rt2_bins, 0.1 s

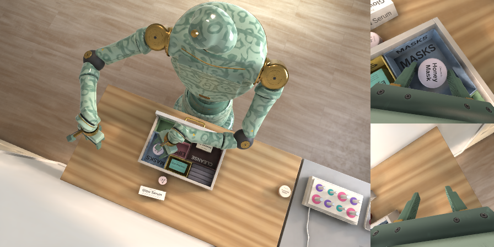R 561 -401 938, 33 -11 -94, -32 -95 0, 59. L 477 -126 820, 40 -40 -82, -71 -70 0, 69. Base. Camera 609 74 2094, -23 -9 -97, -35 94 -1

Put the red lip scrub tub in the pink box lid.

0 128 128 128 128 128 128 119 128 128 133 128 128 128 96 128 128 128
